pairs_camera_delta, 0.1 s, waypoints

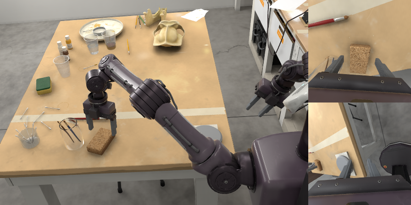R 366 26 1237, -41 61 68, 87 48 9, 42. L -196 101 1295, 3 84 53, 92 19 -35, 90. Camera 941, -9 -77 -64

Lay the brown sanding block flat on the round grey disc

R: position x=+0 y=+0 z=+0 rotation rx=+0.0 ry=+0.2 rz=-0.2 | L: position x=+3 y=+28 z=+24 rotation rx=+0.1 ry=+0.6 rz=+0.4
